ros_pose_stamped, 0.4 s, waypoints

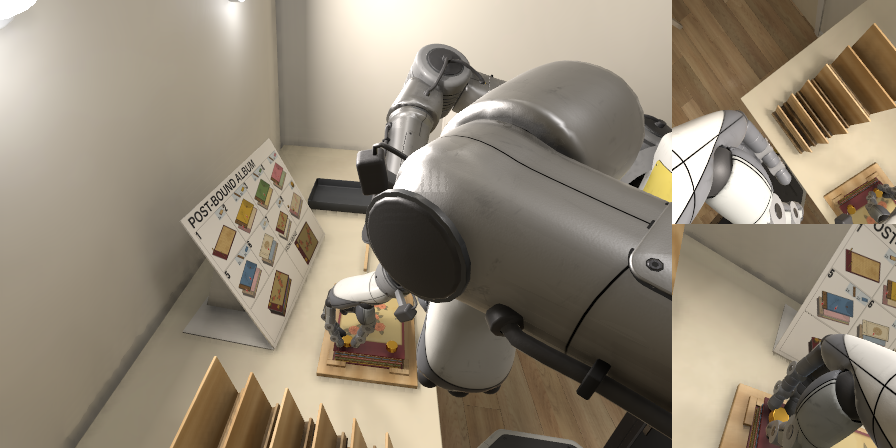R 572 36 863, 0 0 -100, 97 -24 0, 11, tips 16 36 134, 26 61 135, 6 65 134, -11 46 60. L 477 252 1125, 2 -76 -64, 2 -64 76, 10, tips 15 -31 134, 17 -69 135, 7 -47 80, -11 -43 71. Base. Camera 535 551 1411, 11 -85 -52, -99 -15 4
right_pose: {position: {x: 0.5722, y: 0.0363, z: 0.8634}, orientation: {x: 0.787, y: 0.616, z: -0.001, w: 0.000}}
right_gripper: {position: 0.0105}
right_thumb: {thumb_x: 0.0162, thumb_y: 0.0362, thumb_z: 0.1337}
right_index: {index_x: 0.0262, index_y: 0.0612, index_z: 0.1350}
right_middle: {middle_x: 0.0064, middle_y: 0.0647, middle_z: 0.1345}
right_ring: {ring_x: -0.0107, ring_y: 0.0463, ring_z: 0.0599}
left_pose: {position: {x: 0.4770, y: 0.2518, z: 1.1246}, orientation: {x: 0.907, y: 0.013, z: 0.006, w: 0.421}}
left_gripper: {position: 0.0105}
left_thumb: {thumb_x: 0.0154, thumb_y: -0.0314, thumb_z: 0.1342}
left_index: {index_x: 0.0166, index_y: -0.0689, index_z: 0.1354}
left_middle: {middle_x: 0.0066, middle_y: -0.0473, middle_z: 0.0804}
left_ring: {ring_x: -0.0107, ring_y: -0.0429, ring_z: 0.0711}
base: {forward: 0.0000, left: 0.0000, turn_left: 0.000}

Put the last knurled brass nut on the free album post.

right_pose: {position: {x: 0.5726, y: 0.0355, z: 0.8635}, orientation: {x: 0.787, y: 0.617, z: 0.000, w: -0.001}}
right_gripper: {position: 0.0000}
right_thumb: {thumb_x: 0.0112, thumb_y: 0.0512, thumb_z: 0.1287}
right_index: {index_x: 0.0242, index_y: 0.0551, index_z: 0.1330}
right_middle: {middle_x: 0.0064, middle_y: 0.0577, middle_z: 0.1315}
right_ring: {ring_x: -0.0106, ring_y: 0.0454, ring_z: 0.0606}
left_pose: {position: {x: 0.4766, y: 0.2517, z: 1.1247}, orientation: {x: 0.905, y: 0.017, z: 0.009, w: 0.425}}
left_gripper: {position: 0.0391}
left_thumb: {thumb_x: 0.0114, thumb_y: -0.0083, thumb_z: 0.1372}
left_index: {index_x: 0.0177, index_y: -0.0952, index_z: 0.1384}
left_middle: {middle_x: 0.0056, middle_y: -0.0542, middle_z: 0.1114}
left_ring: {ring_x: -0.0110, ring_y: -0.0439, ring_z: 0.0709}
base: {forward: -0.0002, left: 0.0002, turn_left: 0.000}
